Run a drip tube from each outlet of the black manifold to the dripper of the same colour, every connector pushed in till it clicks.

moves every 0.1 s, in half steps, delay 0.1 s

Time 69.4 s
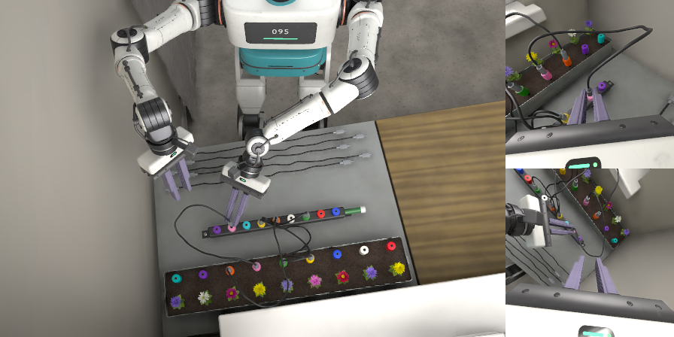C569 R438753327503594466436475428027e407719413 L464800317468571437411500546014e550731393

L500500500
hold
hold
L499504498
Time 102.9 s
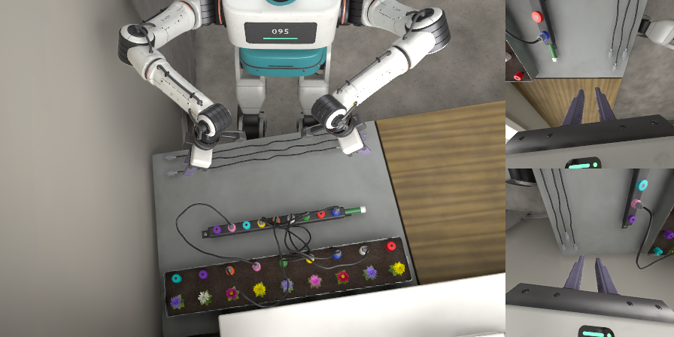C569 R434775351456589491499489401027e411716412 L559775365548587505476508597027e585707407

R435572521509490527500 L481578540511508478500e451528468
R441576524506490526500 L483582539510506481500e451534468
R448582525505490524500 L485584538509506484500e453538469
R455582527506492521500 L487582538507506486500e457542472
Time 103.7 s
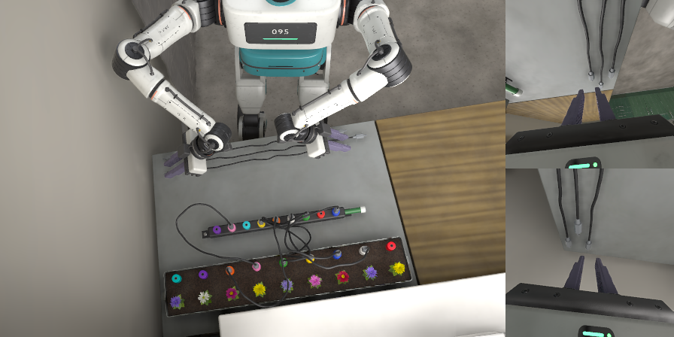C569 R412807361430571490514500401027e405728410 L553808381570571510486500599027e567721395

R498514505 L498512505
hold
L500500500
hold
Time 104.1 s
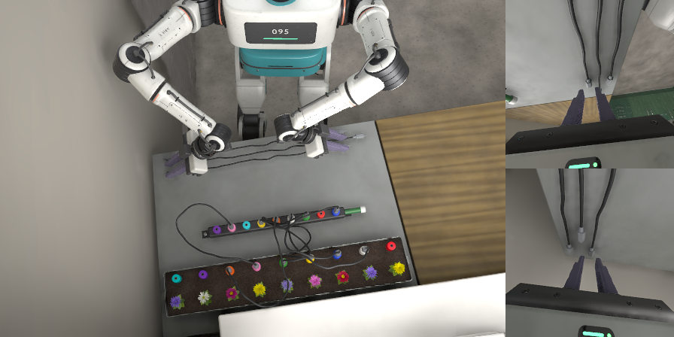C569 R411811363430571490515500401027e404729409 L552811383570571510486500599027e566723394

R500500500500502500493 L500502500500500500493
R502506499 L500506500
R502514499 L498514501
R502520499 L498524501
R500524500499500498500 L500528500500498500500
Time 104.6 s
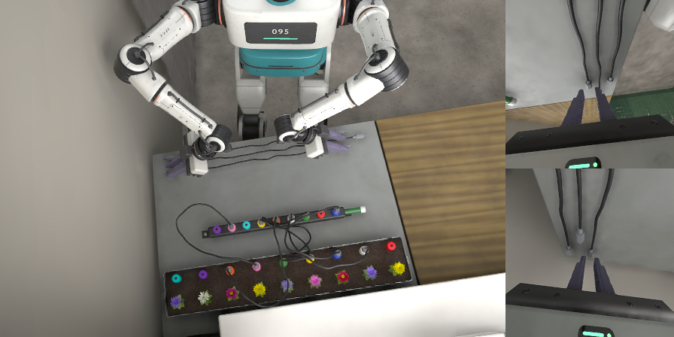C569 R411813363430571491514500401020e405730409 L552813383570571510485500599027e565724394

R500522500 L500522500
R501514502 L499514498
R500506500
L500504500
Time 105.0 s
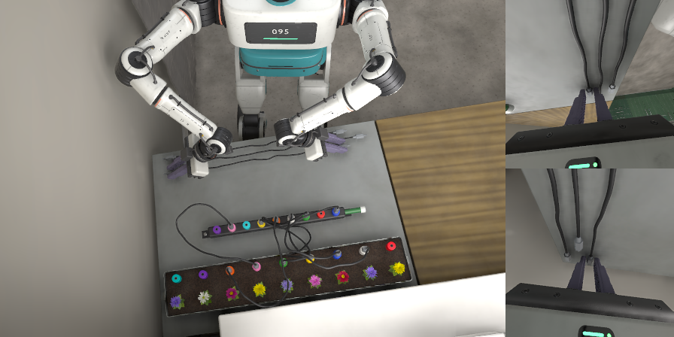C569 R411817363430571490514500401020e405733408 L552817383570571511485500599020e565727392

hold
R500500500
R500500500500500500480 L500504500500500500480
hold
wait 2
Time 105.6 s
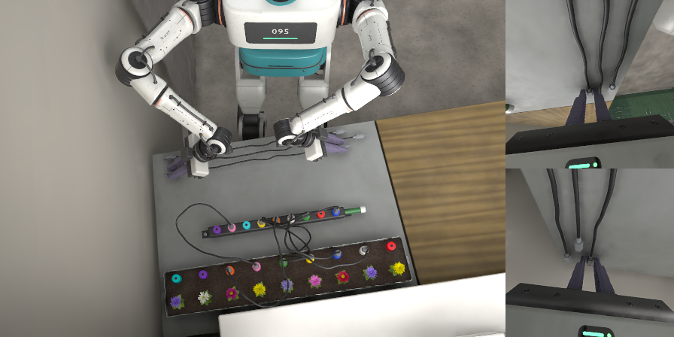C569 R411817363430571490514500401020e405733408 L552817383570570511484500599015e564727392

hold
hold
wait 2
R503488486497504499500 L500488500498498505500
R505476470493508494500 L497470499495496509500
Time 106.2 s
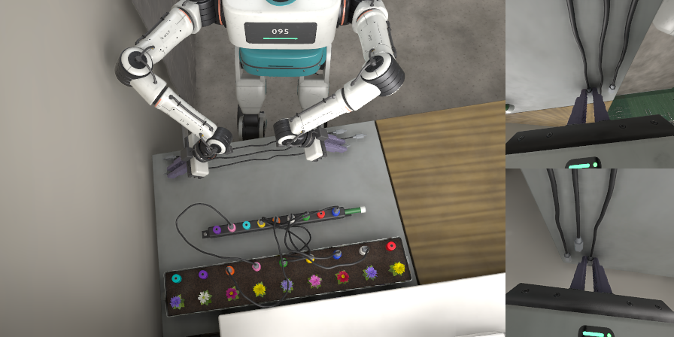C569 R411817363430571490513500401014e405733408 L552817383570571511484500599014e564727392

R507460452489512489500 L492446497489492515500
R510450440485516484500 L484430493486490519500e542444529
R513444435482518481500 L479424491485488521500e541444533
R513446435480520482500 L474428489484486524500e539452532
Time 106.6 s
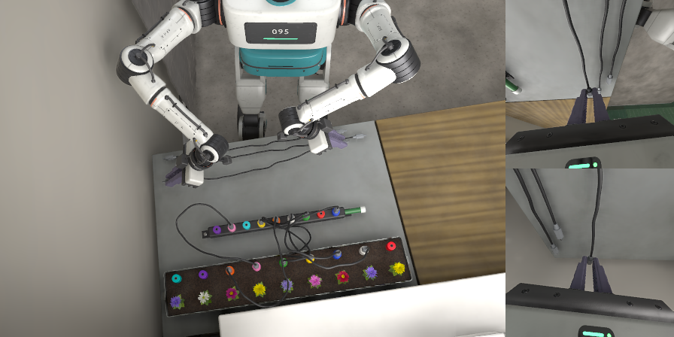C569 R413808352436577491502491400014e406731408 L550805382560580508478507597014e572718396

R512450439480522482500 L470430488484486524500e536460531
R511454442479522480500 L466434485484486524500e531466529
R511458446479520480500 L465438484484486524500e526470526
R512460448479520480500 L463440483484486524500
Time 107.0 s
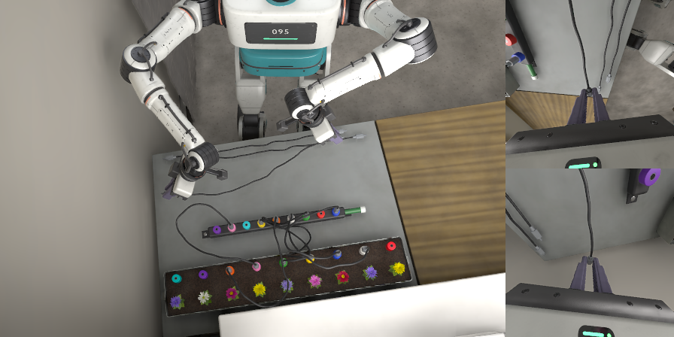C569 R416797338446584489483477404014e409728407 L543790379544590503466514593014e580709403

R510462451479522480500 L462444481482486524500
R510464451479522480500 L460446481482486524500
R511466452479522480500 L460450480482486524500
R508466456479522480500 L457454478482486524500
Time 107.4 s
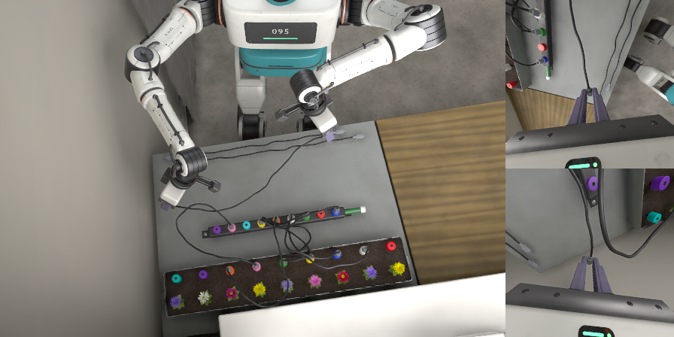C569 R418789328458589484464467413014e412728406 L534777375527596494454519587014e584704408

R508468456479522480500 L455456475483486526500e509484518
R509472458479522480500 L455460475483488526500
R509474458479522480500 L455464473482488524500
R509474458477522481500 L452468472482486524500
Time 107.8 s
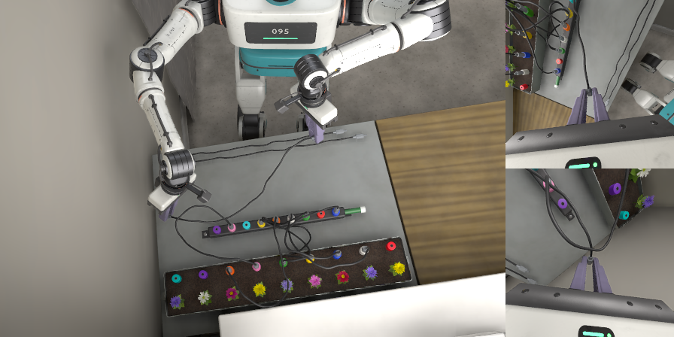C569 R420782318468592477444462426014e416728404 L525768369510598483441520579014e587701412

R508476460477522481500e507494497 L451472468482486524500
R509478462479522480500e508494499 L450476466483486526500
R509478462478522478500 L449484464481486527500
R509482462478522478500 L448490461480486525500
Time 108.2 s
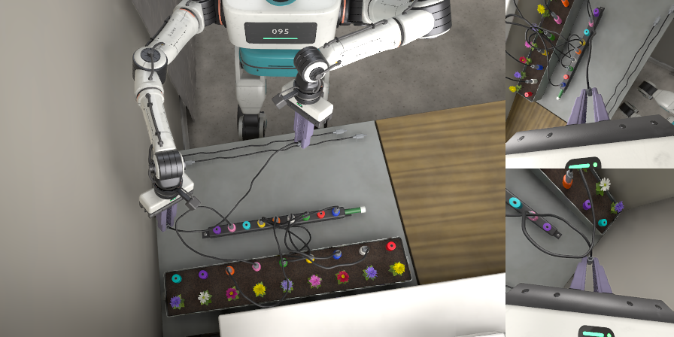C569 R422777310477592467427462443014e418727404 L514762362494595470430518569014e587700413

R507486463479522480500 L444498458482486524500e490498497
R507488463479522480500 L443506454483486526500e487500494
R507490465479522480500 L444516451482488524500e483506490
R506492465481524480500 L444524447482488524500e478510483
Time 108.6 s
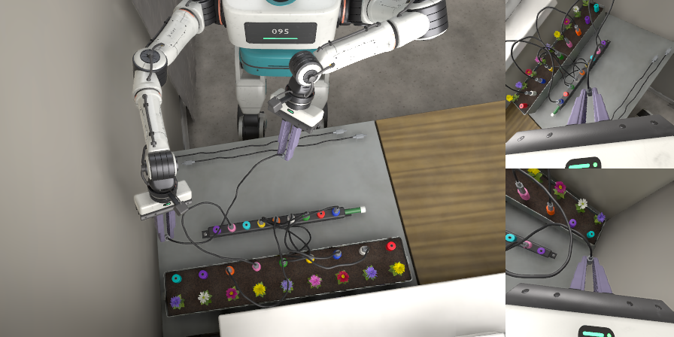C569 R424774302485589457413467463014e418728403 L502762353481588456420512559014e585700412

R506496465480524478500 L443534443484488524500e472514479
R507498465478522478500 L445544442485488521500e464518475
R506504465479522480500 L449554443486490519500e458522471
R506506465479522480500 L454560443487492516500
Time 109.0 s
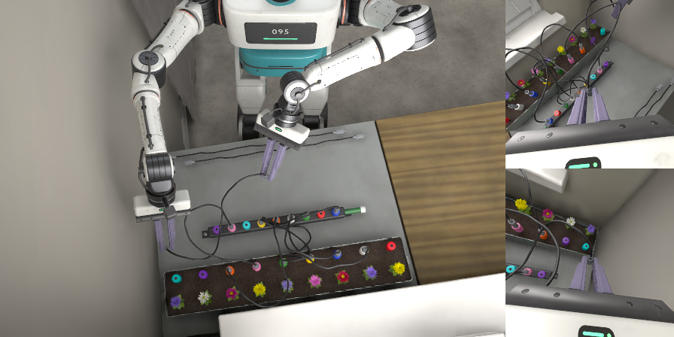C569 R425773294490583446404477483014e417730403 L490771340472578444414505550014e578703408

R506514465479522480500 L458566444490494513500
R505522464479522480500 L463568444491494510500
R502532462479522480500 L465572445
R502542462481520480500 L468572448497498503500e454550471
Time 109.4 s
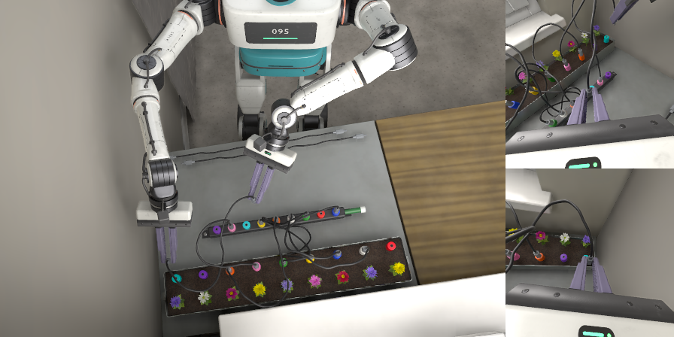C569 R426777286491576435400491503014e414733403 L481785328468571438411501546014e568711400

R501550465486514486500 L476566456e459546478
R501552470491508493500 L481554464e467542481
R501540480 L488538475e478532487
R500528489 L494522485e488520492
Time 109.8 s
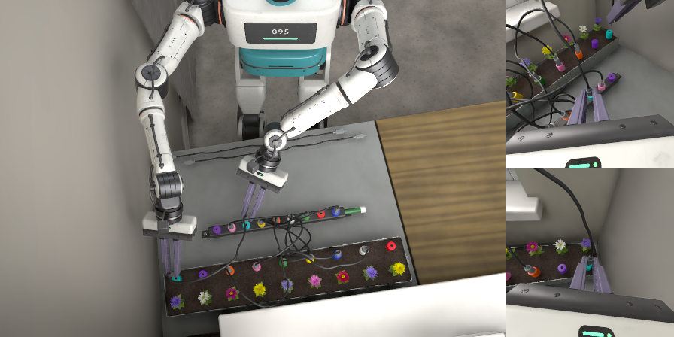C569 R426787279492570429401501512014e416740401 L476798319468571437411500545014e560721395

R500512496 L498510494e494508496
hold
hold
hold
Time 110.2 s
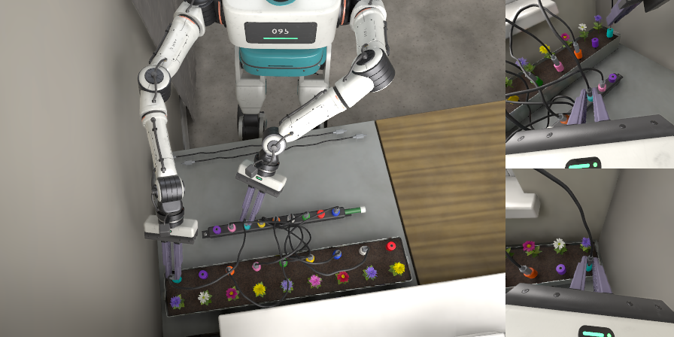C569 R426790278492570429401501512014e417742400 L475800318468571437411500545014e558724394

R500506500 L499504498
R499510498 L499508496
R499512498 L499512496
R500512500502500499500 L499514498
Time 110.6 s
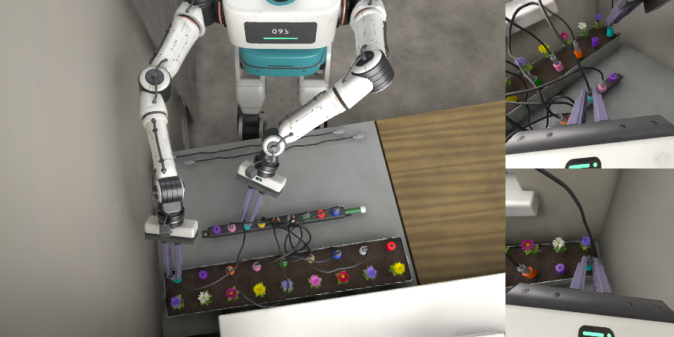C569 R426792278492570429401501512014e417743400 L475801318468571437411500545014e557724394

R498514501 L500514500502500499500
R500520500503500501500 L503516501
R498528501504500500500 L503524501504500499500
R498534501506500500500 L503532501506500498500
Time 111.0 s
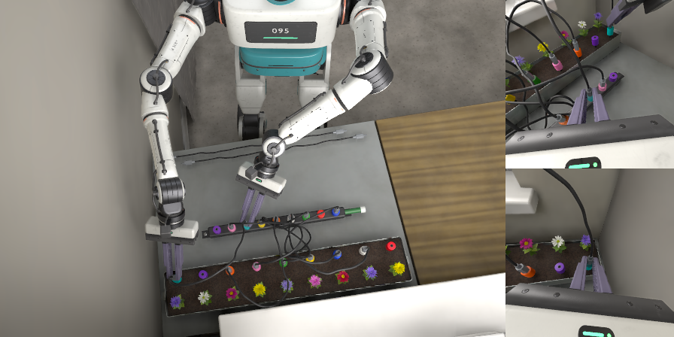C569 R426793278491570429401500512014e418744399 L475802318468570437411500545014e557726393

R498544501509500501500 L504540500507500497500
R498554501511502500500 L504546500509500496500
R498566501513502499500 L505556502510500494500
R496576501515500500500 L507564501512498493500
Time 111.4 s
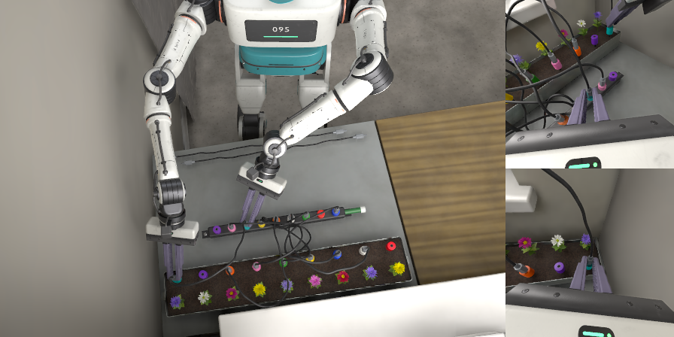C569 R426794278491571430401500513014e420746399 L475803318467570437411499546014e557727392

R496578501 L507570501
R496584501515500500500 L507572501514498492500e485524495
Le488520496
R496580501 L507566501
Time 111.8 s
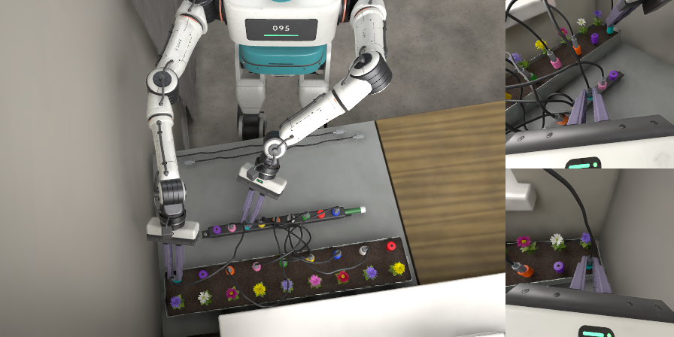C569 R426795278491570429401500513014e421748398 L475805318467570437411499546014e556729392

R497562503513500499500 L505552502512500493500
R499540503508500499500 L504536500509500494500
R499522503506500500500e493490503 L503520501505500496500
R501506502504500500500e497484503 L502508499503500497500
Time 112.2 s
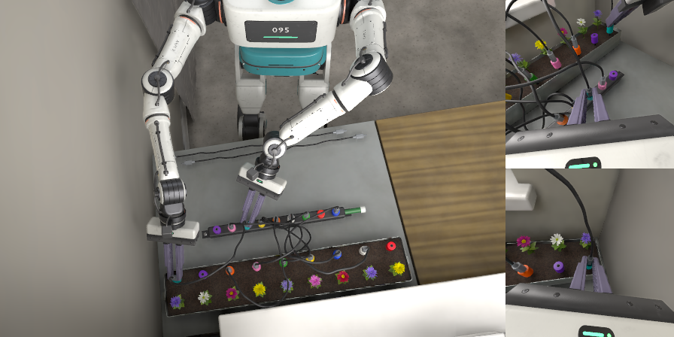C569 R426795278491570429401500513014e418747399 L475805318467570437411500546014e557728392

R501498502502500499500 L502502499501500497500
R501496502 L502500499
R501494502 L502498499
hold
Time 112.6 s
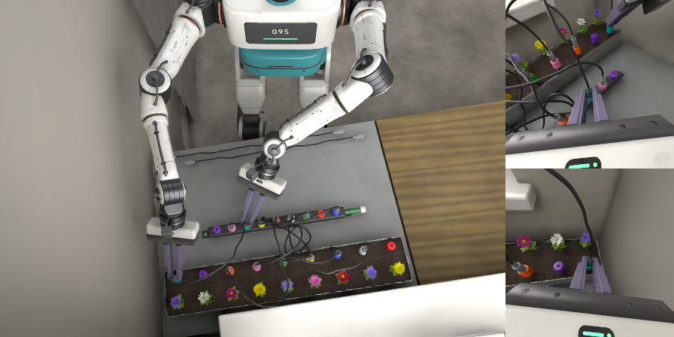C569 R426795278491570429401500512014e417744400 L475805318467570437411500546014e558727393

R501494502
hold
R501494502500500500513 L502498499500498500513
R500496500 L500500500
R500498500499500498500 L499500498499500498500
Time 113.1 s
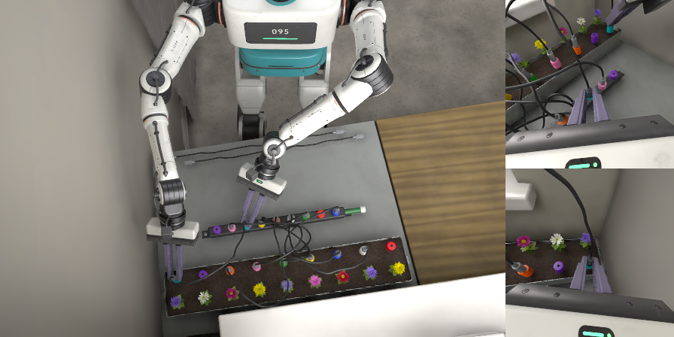C569 R426795278491570429401500512014e417744400 L475804318468571437411500546016e558727393

L498502501
hold
hold
R500500500 L501498502
R502486510 L501486504
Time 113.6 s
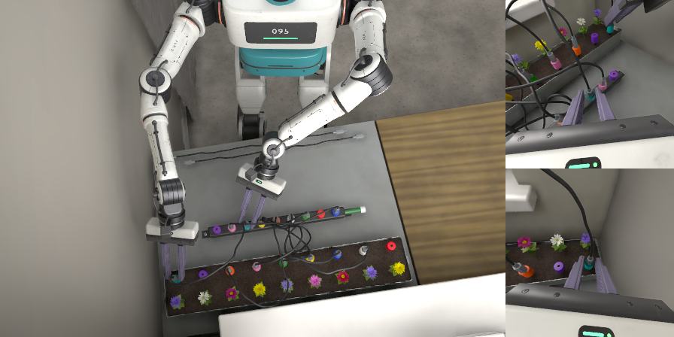C569 R426795278492570429401501512027e417744400 L475804317468571437411501546027e557727393

R503468523 L503468507e508476510
R502444538501498502500 L508444514e517462515
R505428550503496503500 L514426518e524454518
R508418557507494506500 L517418521503502497500e530454520
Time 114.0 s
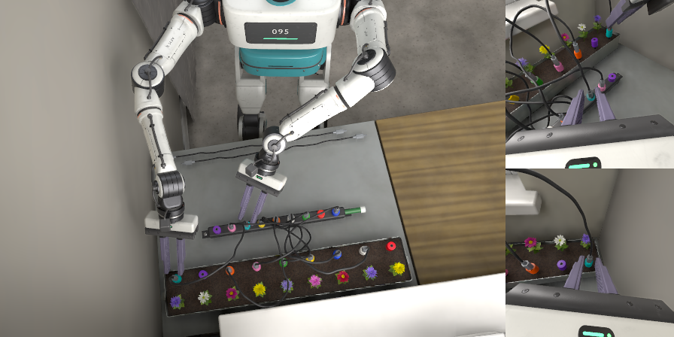C569 R427788283492570429401501512027e411739403 L476798319468571437411501546027e559722394

R507418562511490511500 L520420524506504493500e528458521
R507422562514484514500 L522422528507506491500e528464521
R507428562517482517500 L526424528508506488500e528468521
R507436560520480518500 L532428532510508487500e527470519
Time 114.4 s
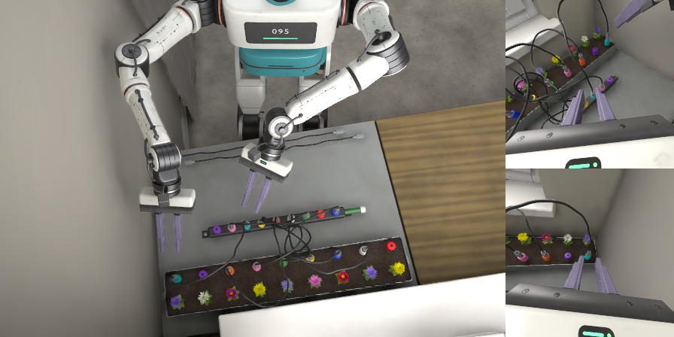C569 R428770295492574433400493504027e405728410 L480780324469574440412503548027e565713399

R506442558521478520500 L537432535511508485500
R505452556521478520500 L543438539512510482500
R504462552521478520500 L547446542514510481500
R504470548522478522500 L552456544515510479500
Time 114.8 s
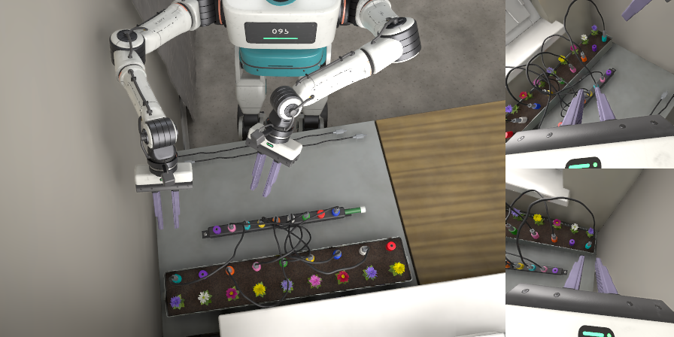C569 R429758308491581443403479486027e405720413 L488765332474581448416508554027e571707403

R503476546522478522500 L555466545515512479500
R503484544521478520500e520476503 L555476545515512479500e516482517
R501488540521478520500 L556484544516512476500
R501494540522478522500 L557492546516512476500
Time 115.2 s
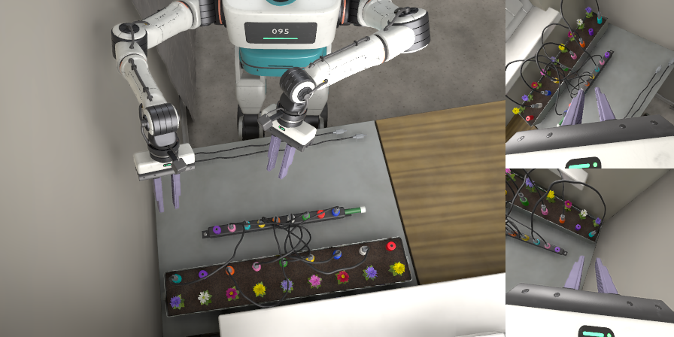C569 R430752319486588454411468466027e408715414 L499757342483590459423514562027e575703407

R500498539522478522500 L558500543516512476500
R501504536522476522500 L558506543516512476500
R500508537521478520500 L558510543518512476500
R498512538521478520500 L558516543518512476500e511496506
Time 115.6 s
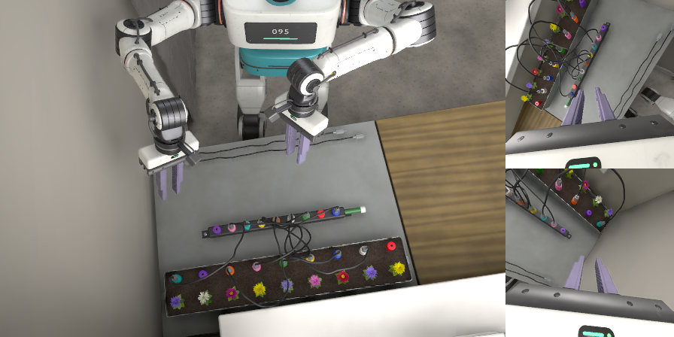C569 R430751327479591465425462446027e411713414 L512756352496596471432519571027e579702409

R499516535521478520500 L558522542516512476500e514496507
R499520535522478522500 L558526542516512476500e515500505
R499524535522478522500 L558530542516512476500e514504503
R499526535521478520500 L555534541517512478500e513504501
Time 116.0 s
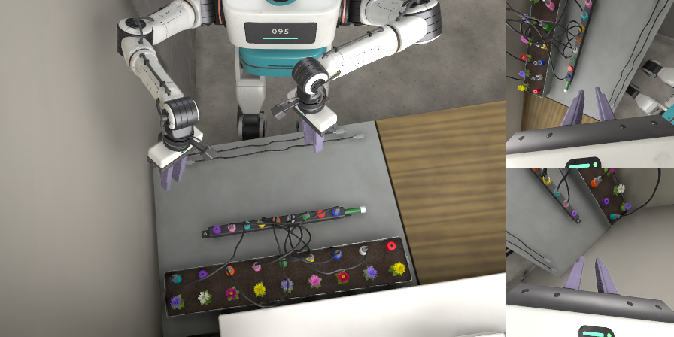C569 R430755335470592475442461429027e412712414 L525760361511598483443520580027e582701410

R497530536521478520500 L555536541517512478500
R495534536521478520500 L555538541516512476500
R497540536521476520500 L552542539516512476500
R498544538521476520500e497502499 L552546538515512479500
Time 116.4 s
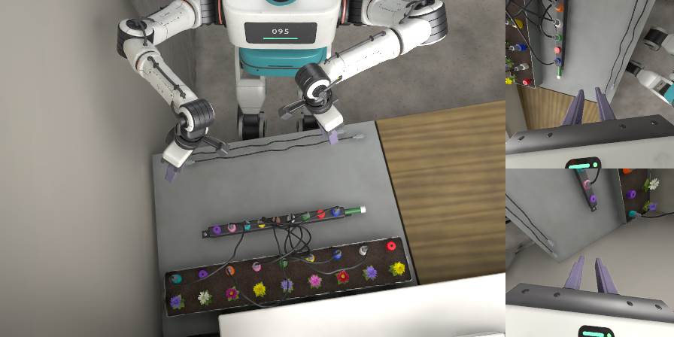C569 R429761343459590483461466415027e412712414 L537768370527596493454519587027e585703410

R496548538520478522500 L551548536515512479500
R496550538519478520500 L551550536515512479500
R494556539521478520500 L548552535517512478500
R494564539521480520500 L546554533515512479500e497514488
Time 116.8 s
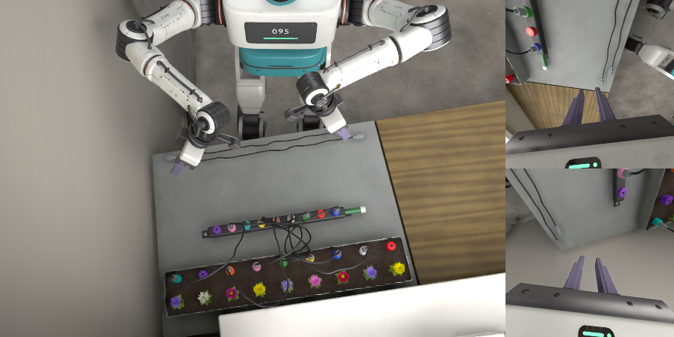C569 R428771351448584487482474405027e411714413 L548778378541591501465515593027e588706408

R494568539521480520500 L546556533515510479500
R496574543520480518500 L543560532515510479500
R494578543517480517500e502520488 L542564529515512479500
R493584542517482515500 L536566526513512480500
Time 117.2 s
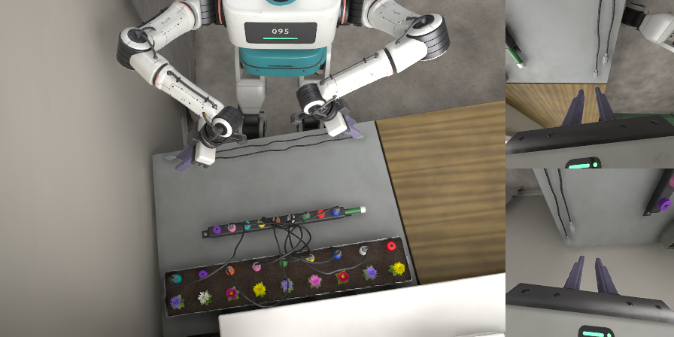C569 R427786360437577490500488401027e411718411 L558791386556583507475508597027e587710405

R493582542514484514500 L533566523512510482500
R495578536510490509500 L524562516511508485500e473532474
R497564529507494506500 L516554513510506487500
R497546520 L507538508506504493500
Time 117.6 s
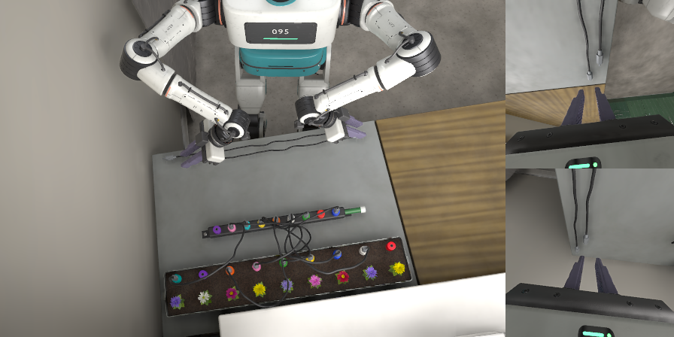C569 R426804368431571490513498401027e411725407 L565805391568573510484502599027e582718399

R499528513 L503524503
R500512506 L502510499
L500504500
hold
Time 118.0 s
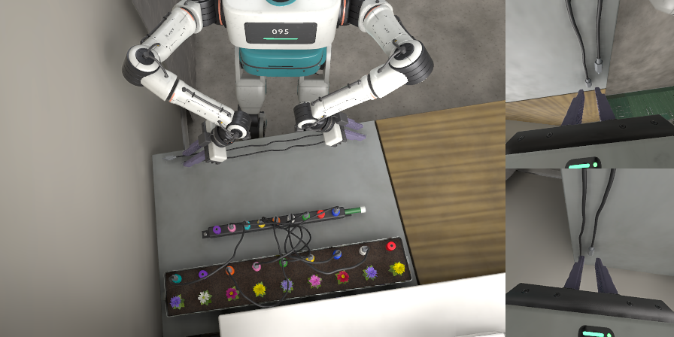C569 R425811372430571490514500401027e412728406 L566811392570571511486499599027e580721397

R500500500
R500500500500500500493 L500500500500500500493
R500508500 L500506500
R500516500 L500514500
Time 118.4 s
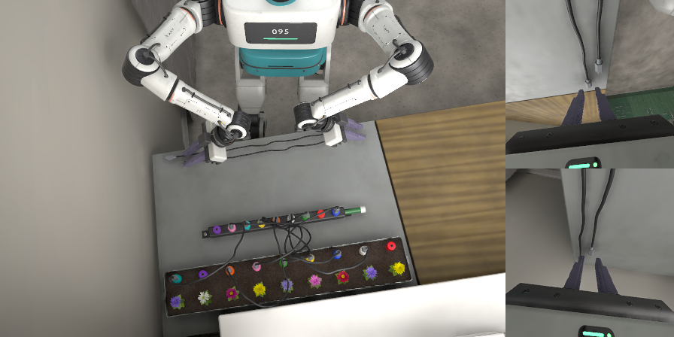C569 R425811372430571490514500401027e412728406 L566811392570571511486500599023e580721397

R500524500 L500524500500498500500
R500526500 L500528500
R500522500 L500522500
R502514499 L499514498
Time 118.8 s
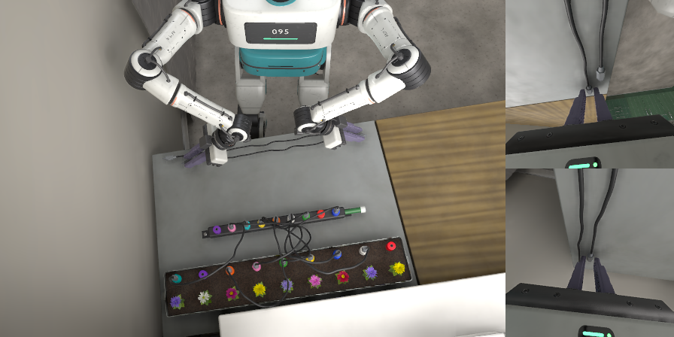C569 R425816372430571490514500401020e412731405 L566816392570571511485499599020e579724395

R502506499
hold
hold
R500500500500500500480 L500504500500500500480
hold
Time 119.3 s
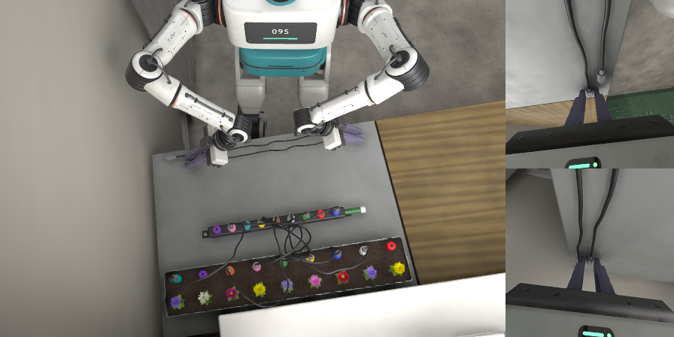C569 R425817372430571490514500401020e413732404 L566817391570570511485500599020e579725395

hold
hold
hold
hold
